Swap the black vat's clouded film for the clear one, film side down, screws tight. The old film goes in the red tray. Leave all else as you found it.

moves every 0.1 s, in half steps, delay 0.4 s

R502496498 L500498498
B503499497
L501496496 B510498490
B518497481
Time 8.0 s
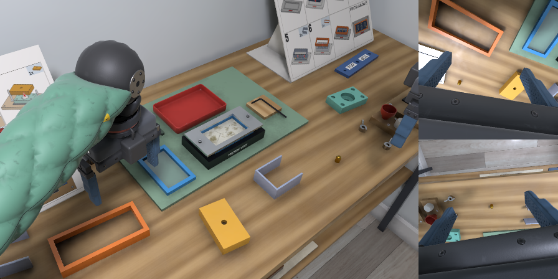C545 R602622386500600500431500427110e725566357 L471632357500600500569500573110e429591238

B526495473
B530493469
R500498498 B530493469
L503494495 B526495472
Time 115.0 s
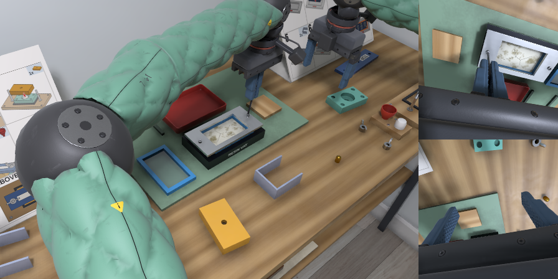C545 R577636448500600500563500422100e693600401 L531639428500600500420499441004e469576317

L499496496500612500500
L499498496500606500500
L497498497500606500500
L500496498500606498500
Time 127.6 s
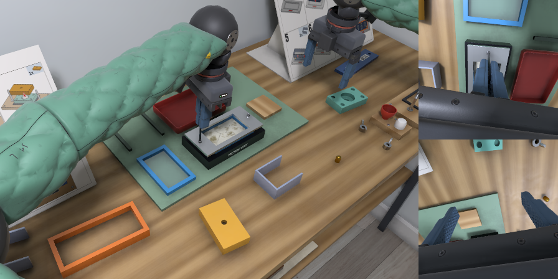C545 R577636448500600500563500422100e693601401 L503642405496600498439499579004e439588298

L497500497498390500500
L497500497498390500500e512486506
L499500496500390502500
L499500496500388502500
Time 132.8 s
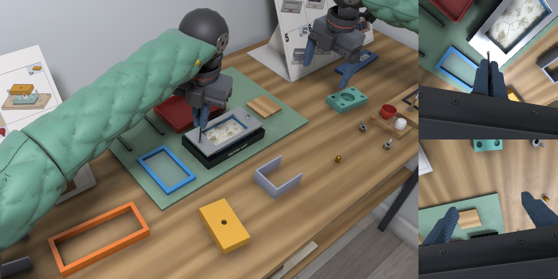C545 R577636447500600500563500422100e694601401 L503642405502600504593499464004e435600296

L501502496500412500500
L501500496502394500500
L502500498502392498500
L502500498500394498500e513492513
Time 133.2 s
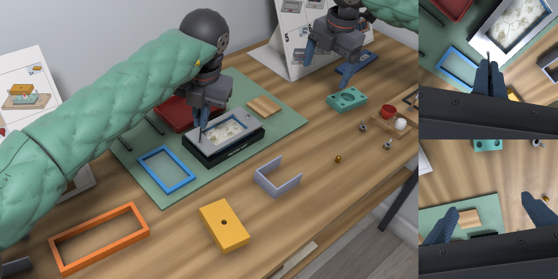C545 R577636447500600500563500422100e693601401 L503642405502600504595500468004e435600296

L502500498500394500500
L502500498500392500500
L502500498500392498500
L502500498500388500500e515490513
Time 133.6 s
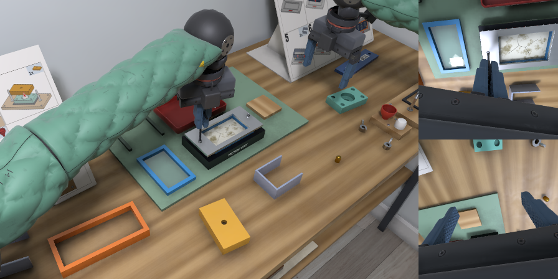C545 R577636448500600500563500422100e693601401 L503642405499600504590499545004e435597296

L502500498500388500500
L502500498500390500500
L502500498500386500500
L500500498500386500500
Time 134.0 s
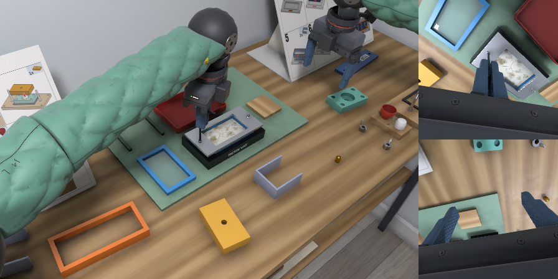C545 R577636448500600500563500422100e693600401 L503642405496600502529499596004e437594297

L500500498500390500500e513494511
L500500498500388500500
L500500498500388500500
L500500498500390500500
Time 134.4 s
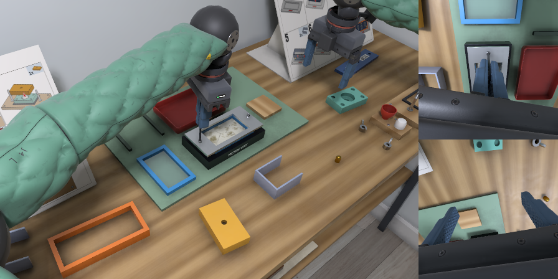C545 R577636448500600500563500422100e693601401 L503642405495600498448499585004e439590298

L500500498500388500500e510490506
L499500496500390500500
L499500496500386500500
L499500496500390500500
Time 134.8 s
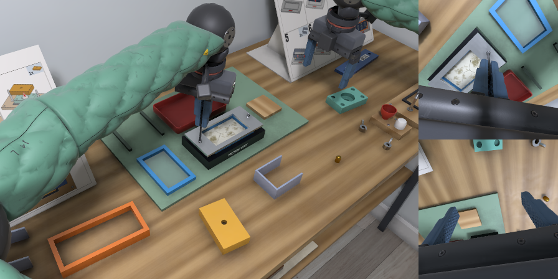C545 R577636448500600500563500422100e693600401 L503642406498600496402499518004e440587298

L499500496500392500500
L499500496500388500500e508480500
L499500496500390498500
L499500496500390500500
